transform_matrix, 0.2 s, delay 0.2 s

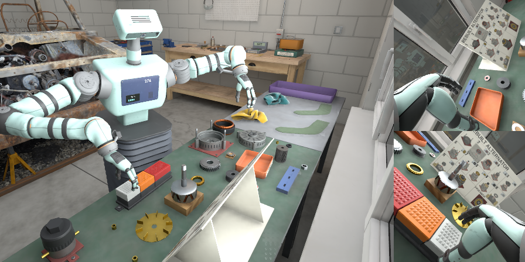R 492 -237 87, -1 2 -100, 95 31 0, 73, tips 12 -4 105, 18 83 105, 4 82 106. L 517 282 278, 0 0 -100, -100 9 0, 63, tips 13 -1 105, 20 -77 106, 6 -77 106. Base. Camera 1171 -447 606, -72 54 -43, 59 80 1
right matrix: -0.311 0.950 -0.007 0.492 0.950 0.311 0.018 -0.237 0.020 -0.001 -1.000 0.087; gripper: 0.073; thumb: 0.012 -0.004 0.105; index: 0.018 0.083 0.105; middle: 0.004 0.082 0.106
left matrix: -0.086 -0.996 -0.001 0.517 -0.996 0.086 -0.003 0.282 0.003 0.001 -1.000 0.278; gripper: 0.063; thumb: 0.013 -0.001 0.105; index: 0.020 -0.077 0.106; middle: 0.006 -0.077 0.106
base: 0.000 0.000 0.000

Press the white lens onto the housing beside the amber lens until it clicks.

right matrix: -0.311 0.950 -0.008 0.467 0.950 0.311 0.018 -0.288 0.020 -0.002 -1.000 0.151; gripper: 0.078; thumb: 0.013 -0.006 0.104; index: 0.017 0.085 0.105; middle: 0.004 0.085 0.105
left matrix: -0.086 -0.996 0.000 0.517 -0.996 0.086 -0.003 0.282 0.003 0.000 -1.000 0.278
